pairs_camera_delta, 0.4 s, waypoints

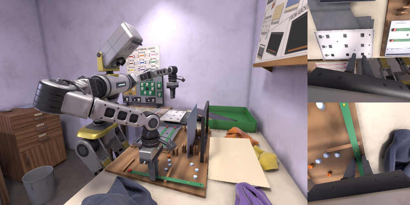R 1 268 560, 9 98 18, -38 20 -90, 21. L 151 -44 1187, 4 98 20, -61 18 -77, 18. Base. Camera 401, -4 -98 -20

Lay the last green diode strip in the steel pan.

R: position x=+0 y=-4 z=+0 rotation rx=+0.0 ry=+0.5 rz=+0.1 grip=-21 | L: position x=+0 y=+0 z=+0 | base forward=+0 left=+0 turn_left=+0.0
